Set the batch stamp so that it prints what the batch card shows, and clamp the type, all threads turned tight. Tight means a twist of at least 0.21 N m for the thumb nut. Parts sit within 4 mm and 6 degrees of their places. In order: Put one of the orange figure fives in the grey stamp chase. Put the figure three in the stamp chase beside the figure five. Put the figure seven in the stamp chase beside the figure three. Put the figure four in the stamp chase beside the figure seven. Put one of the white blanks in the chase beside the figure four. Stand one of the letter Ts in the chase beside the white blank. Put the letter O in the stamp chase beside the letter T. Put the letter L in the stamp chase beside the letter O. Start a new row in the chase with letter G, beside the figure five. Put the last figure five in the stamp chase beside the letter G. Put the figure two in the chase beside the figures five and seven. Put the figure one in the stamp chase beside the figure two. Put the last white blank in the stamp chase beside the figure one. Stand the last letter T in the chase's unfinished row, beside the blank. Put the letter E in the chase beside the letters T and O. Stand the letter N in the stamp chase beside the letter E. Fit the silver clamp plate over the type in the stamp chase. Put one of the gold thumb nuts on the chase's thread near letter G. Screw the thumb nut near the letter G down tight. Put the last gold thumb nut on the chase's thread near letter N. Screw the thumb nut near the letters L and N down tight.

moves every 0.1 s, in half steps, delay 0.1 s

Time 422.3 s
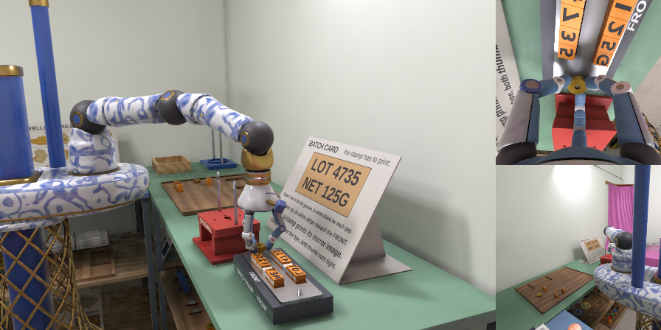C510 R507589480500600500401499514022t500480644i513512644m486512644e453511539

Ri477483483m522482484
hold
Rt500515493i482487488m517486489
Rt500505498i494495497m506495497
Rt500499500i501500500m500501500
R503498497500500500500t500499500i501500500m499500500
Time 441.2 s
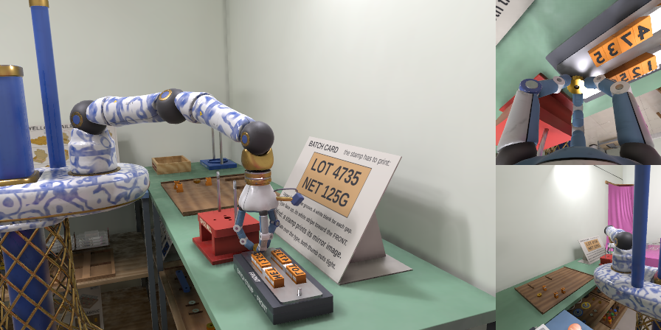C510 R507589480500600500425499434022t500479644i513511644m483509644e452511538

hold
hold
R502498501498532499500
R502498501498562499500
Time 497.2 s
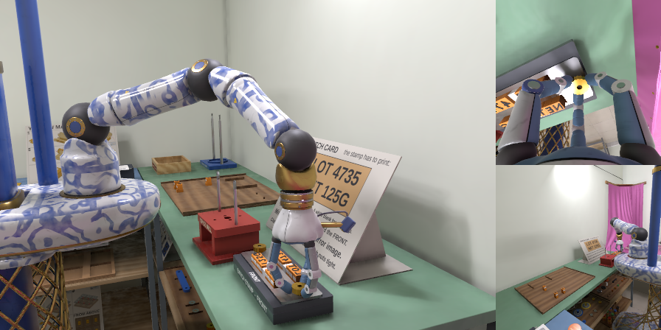C510 R525589429501600492427495432022t500482644i518509646m484509645e481495495

R499496496500610489500
R498496495499604491500t500519490i470484479m526486482
R498496495498566495500
hold
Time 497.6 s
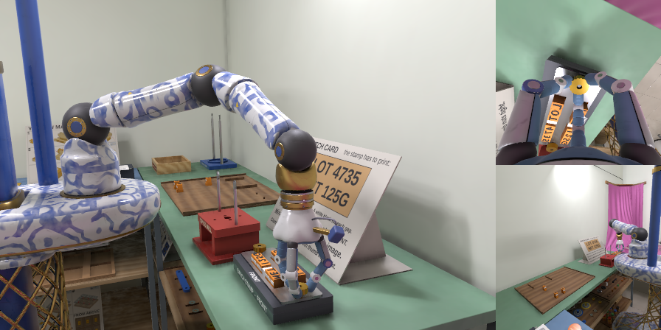C510 R525589429502600492400501491022t500482645i518509646m485509645e482498497

hold
hold
R498496495496500501500t500510496i484491492m514493493
R498498495492500499500t500500501i499500500m501500500
R496498494490498498500t500499500i501500500m499500500e503500520
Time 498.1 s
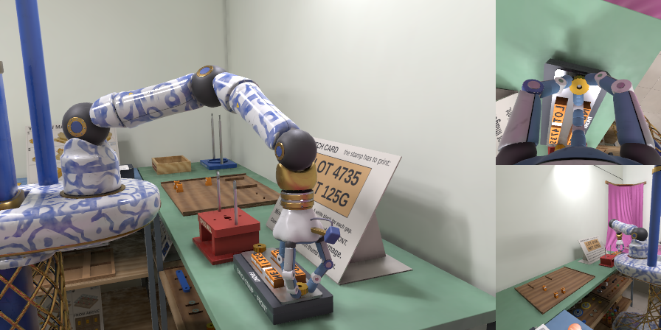C510 R525589429502600491400501496022t500482645i518509646m484509645e482498498

R495498496490498498500t500499500i501501500m499500500
R497502497491498501500t500499499i502501500m500501500
R497502497493492502500t500499499i503501500m500501500
R499502497493454508500t500492500i506504500m494505500
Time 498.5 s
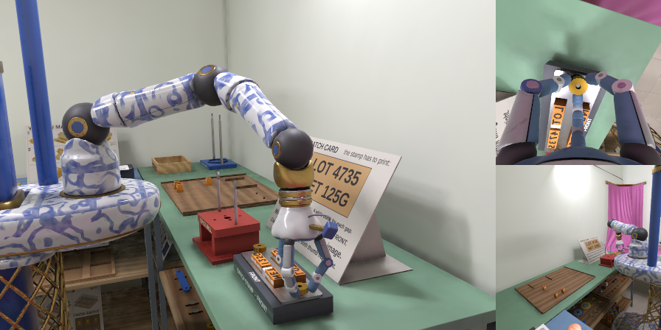C510 R525589428503599484400502495028t500478646i520511646m481509645e483498502

R498504499495412515500t500490501i506504500m492508501
R496504499497392520500t500493501m492510501
R498502499497388520500m492507501e493482485
R500502500497390520500i501501500
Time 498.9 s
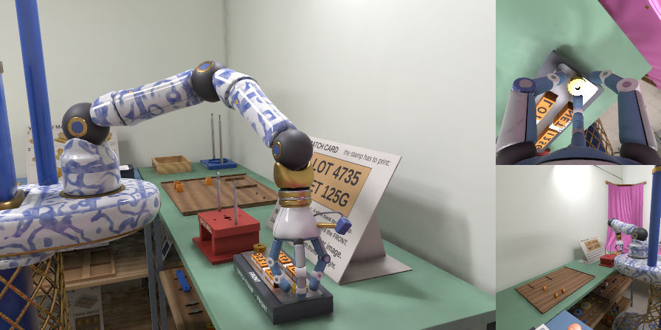C510 R525589428503598483417493445043t500470646i526514646m475515646e481495501

R499502502499390521500t500499501m500499500
R497504501499390521500t500498501m502498500
R497504501497390520500t500497502m503497500
R498504499497390520500t500496502e492486482
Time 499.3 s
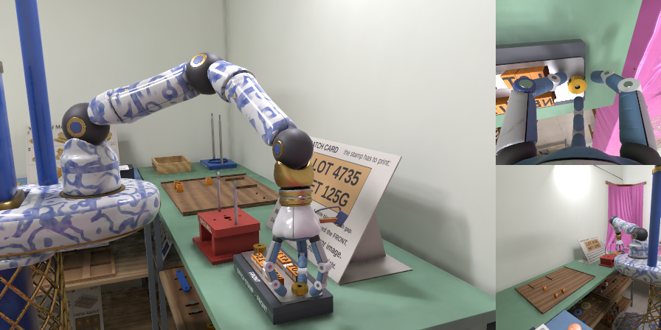C510 R525589428503598483495483402045t500472645i526515646m472517646e479489496

R498504499499390521500t500495502
R498506499497390520500t500495502
R498506499497390520500t500494502
R497504501497390520500t500494502
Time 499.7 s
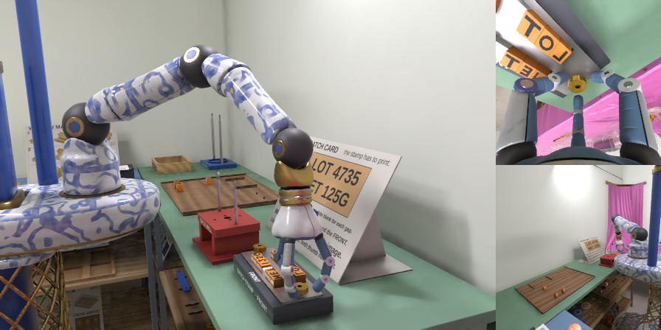C510 R525589428503598483563485424044t500471646i526515646m473515646e477486492

R498504499497390520500t500494502
R500504500498392518500
R500504500498392518500e489492479
R497504501497390520500t500501499
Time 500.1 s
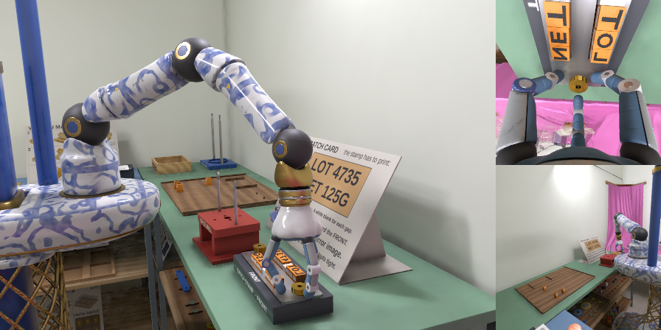C510 R525589428503598483600498506047t500466648i524516646m473515646e473483485

R497504501497390520500t500503498i504500501
R499504502497390520500t500503499i507499502
R499504504497390520500i511500502
R496504505497390520500t500501500i513501503
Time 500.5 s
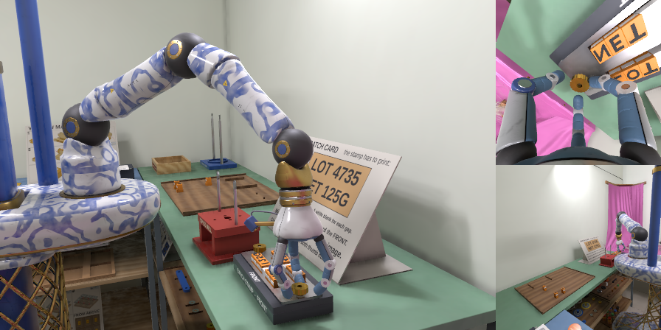C510 R525589428503599483563511577043t500468647i521515645m473515646e470481479

R497502501497390520500t500503500i502498502m502499501
R494504498495390519500t500508500i497492501m507496500
R491506495496396518500t500509500i503491501m508496500
R499502497498434510500t500508498i493493497m509495497
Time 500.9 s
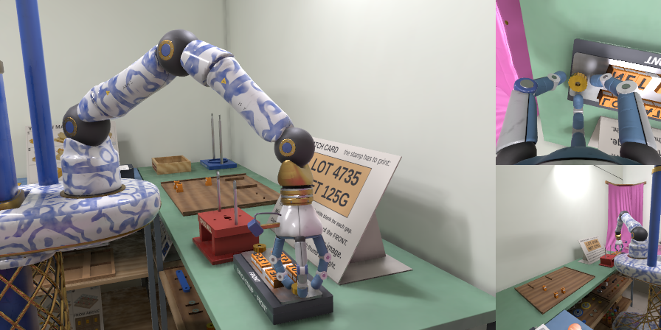C510 R524589428503599483486517598036t500474647i521513647m477513647e466480474

R500502500499476504500t500516493i481488490m519490491
Rt500523488i471483481m527485482
R502498501499508497500t500522488i470483480m528485481
R503498499501546492500i472483481m527485482
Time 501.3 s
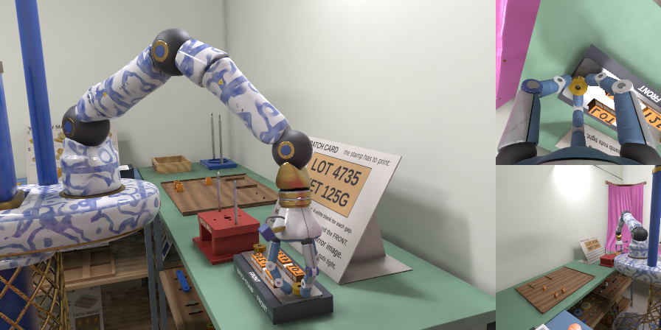C510 R524590428503598483467517593023t500481645i516510645m483509644e466480473

R501498498504586484500t500519490i475484484m523486485e516502527
R500498500502606482500t500521489i472483481m525484483
R500498500502612482500
R500498500503612480500t500521488i471484481
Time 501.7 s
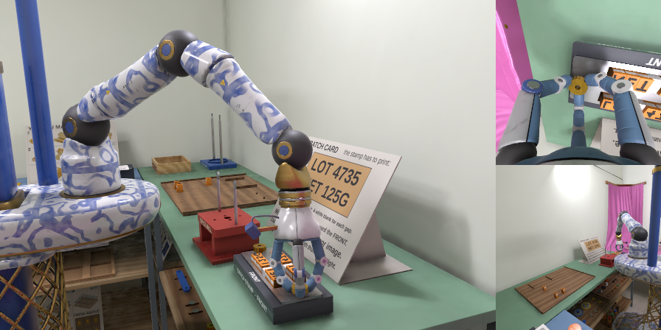C510 R524589428502599483530515594023t500481645i517509645m484510645e470481479

R498500499501610479500i471486481m524483482
R498500499500610481500
R499498497500608481500
R501500498500610481500t500521489i470488481m524479480
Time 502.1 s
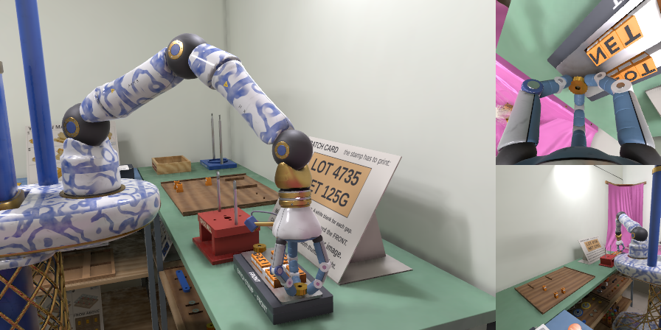C510 R524589428503599484591504541022t500481645i517508645m485512645e473483484

R500500500500610481500
R499500497501610479500
R499500497501610479500
R499498497500610481500
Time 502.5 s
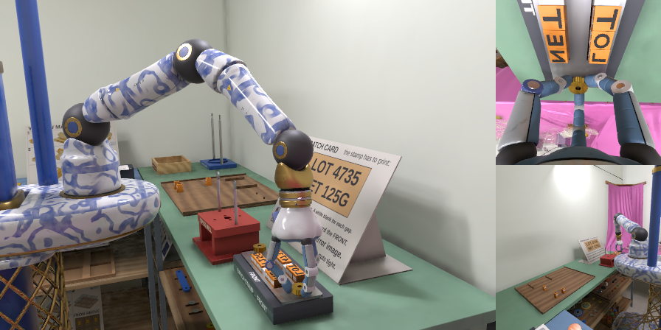C510 R524589428503599484592491461022t500482644i516510645m484511646e476485489

R499498497500610481500
R499498497500610481500t500519490i472484480m525479479
R499498497500608481500e513518528
R499498497499608480500
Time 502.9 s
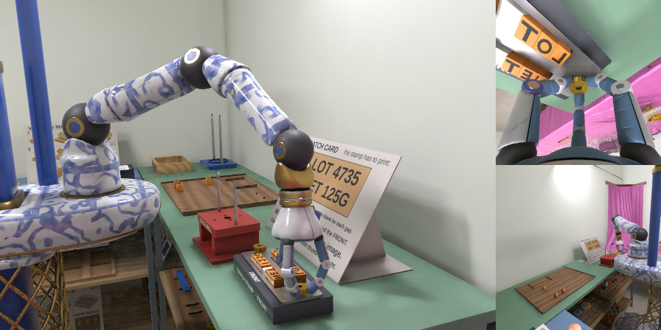C510 R525589428502599484532484407022t500482644i516511645m484511646e479489494

R497500497499610480500
R497500497499610480500
R496500499500610481500
R498500499500610481500i473483480m524480480
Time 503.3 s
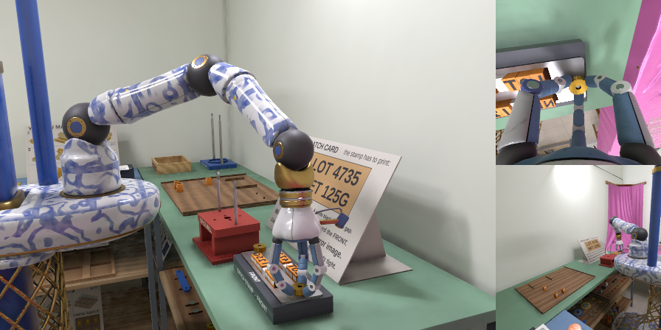C510 R525589428502599484461486409022t500481644i515511645m484510645e480492498

R498500499500608481500
R498500499499608480500e510524525
R500500500500602483500i475483481m523481482
R501498498500564489500
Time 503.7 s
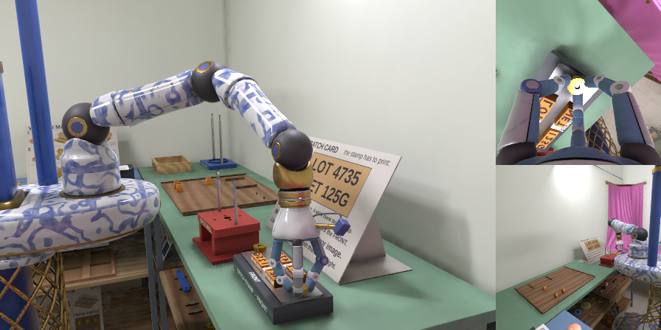C510 R524589428503599483403499476022t500479645i514510645m484508644e482498502

R501500498499522496500t500523488i476483481
hold
hold
R503500499494500500500t500512495i487491492m512490493
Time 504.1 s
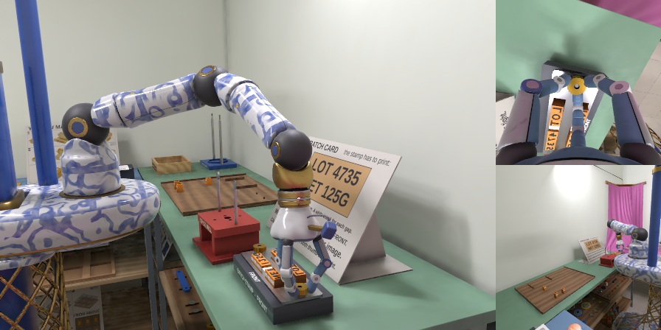C510 R524589428503599484400502495022t500479645i514510645m484508644e483498502

R503500499490500498500t500499500i499500500m501500500
R503500499490500498500i501500500m499500500
R501502498490500498500t500498500i501500500m499500500
R500504500490498498500i502500499m499500499
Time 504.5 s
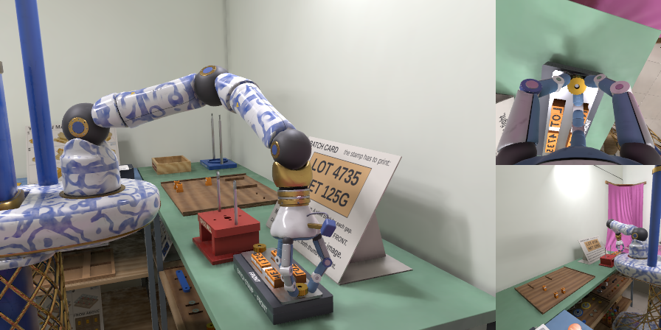C510 R524589428503598479400502496026t500477646i515511646m482510645e483498506

R501506503489490500500t500497500i502501500m499500500
R502508501492454510500t500493500i509504500m493504500
R500508500494414521500t500494500i509504501m491506501
R498508499494394528500i508503501m489508502
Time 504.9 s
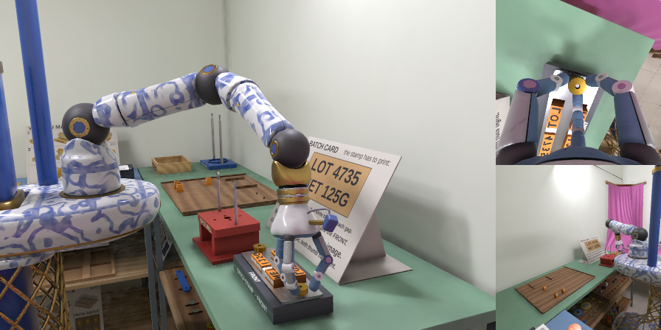C510 R525589428504597475402499482030t500474646i518512646m481509645e483497507

R497504501494390528500t500498501m490508503e495482492
R499504502495390530500m492506502
R499506502495390530500t500497502m496503501
R497508501495390530500t500495502i501500500m502499500
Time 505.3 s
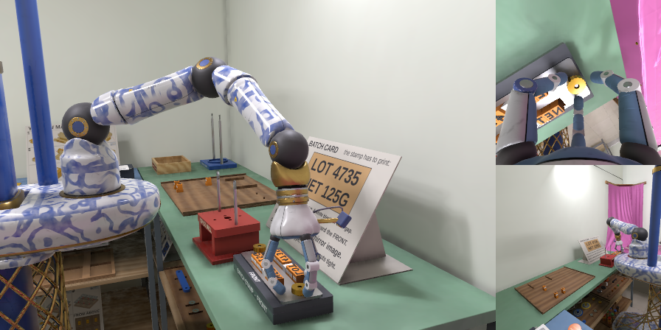C510 R525589428505597474455479413046t500473645i526515646m470518647e481491503

R497508501495390530500t500493502m504497499
R498508499495390530500t500492503m504497500
R498508499495390530500t500490503
R497508501495390530500t500490503m501499500
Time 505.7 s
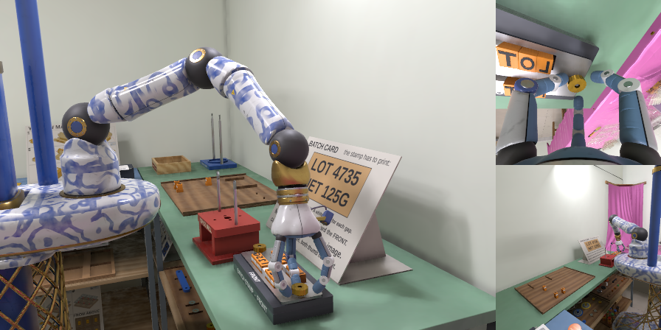C510 R525588428505597474525474407043t500474645i526515646m472516647e479487499

R499508502495392530500t500489504
R500508500495390530500t500488504
R498508499495390530500t500488503
R498508499494390530500t500489503
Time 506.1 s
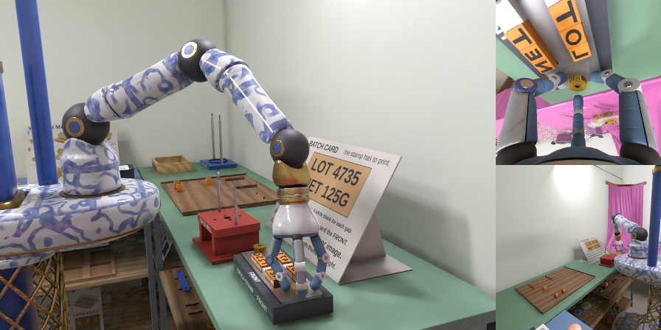C510 R525589428504597475589485456044t500471646i526515646m473515647e476483493

R500508500496390528500e489492477
R500506500495390530500t500498501i504499502
R500506500495390530500t500506498i507499502
R497506503495390530500t500508498i510500503
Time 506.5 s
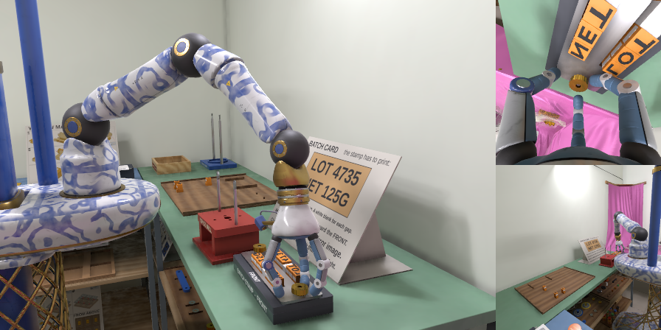C510 R525589427504597474594505534048t500461649i519516645m473515647e473481488

R496506505495388530500t500507498i513500503
R494508506494388530500i517499504
R497504503494388528500t500504499i510497503m502499500
R496506499494390530500t500509500i508496502m507496500
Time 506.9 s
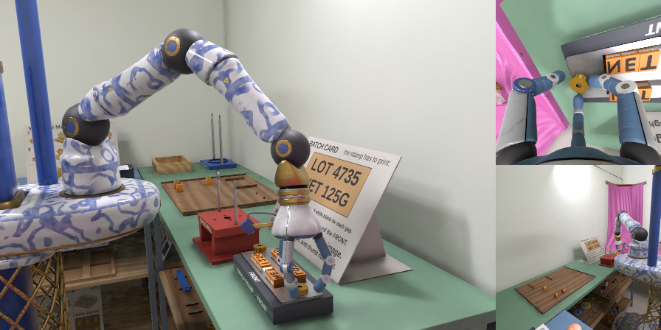C510 R525589428505597475538522590042t500468647i517517645m473515647e470479481

R490504492494396528500t500507500i509493503m505497500
R493504495496432518500t500506498i498491499m509496497
Rt500514493i479487490m519491491
R501504503499492502500t500522488i469482481m528486483
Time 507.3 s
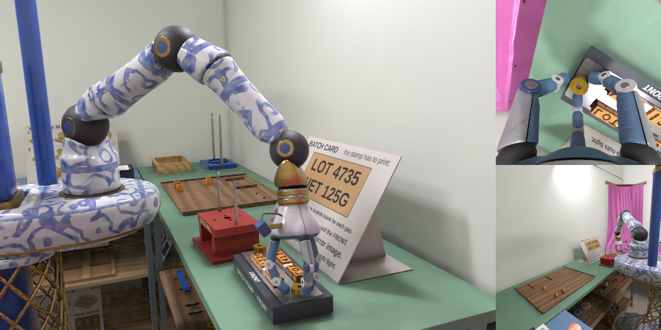C510 R524589428504597475470526592032t500476646i521513646m479510645e467478476

R500500500501504498500t500521489i470483480m526486483
R500500500502544488500t500518492i474486484m523489487
R500500500502584477500t500513494i480490489m517492491
R500500500504604472500t500514494i478490488m519491490
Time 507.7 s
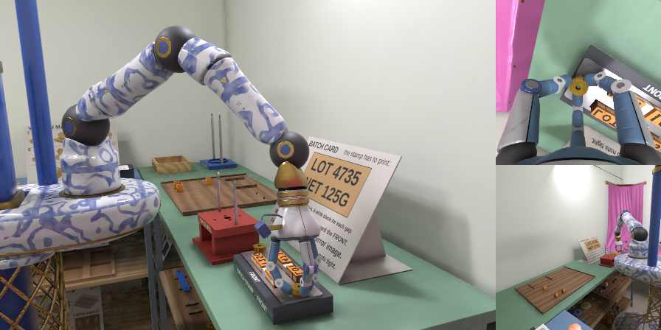C510 R524590428504597475490526596023t500480644i517508645m483509644e468479478

R500500500504608472500t500516492i474490486m522488487e519506535
R503500499504606472500t500518490i472490483m524485483
R503502499504608472500t500518490i470493483m525481481
R502502501503608469500i468500483m523478480
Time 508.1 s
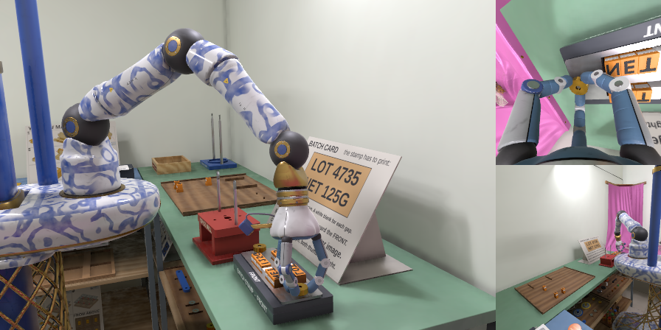C510 R524589428504597475566516573022t500482644i518499643m486514645e471480484

R502500501502608471500i468502484m522476481
R503500499502608471500t500517491i468503485m522476480
R505500498502608471500i469507486m523473478
R504500495500608470500i469507486m524473477
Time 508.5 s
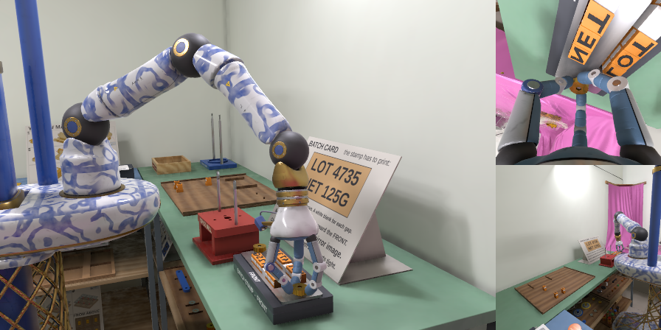C510 R524590429503597476600497502021t500483643i516500642m483513646e474482490

R503500492500608470500t500516492m525476478
R500498489500608470500
R498498489500608470500t500513494i474497485m531482477e516520531
R494500487502608471500i476494486m533483476e514522533
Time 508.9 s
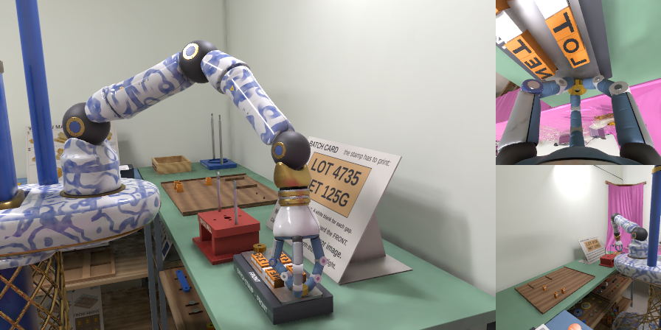C510 R525590430504597475575481437021t500484642i511510643m476507647e477485495

R493500489502608471500i477492485m534484475e512522526
R491500490501608473500
R491500490501608473500i475491484m532484477
R490500492502608471500
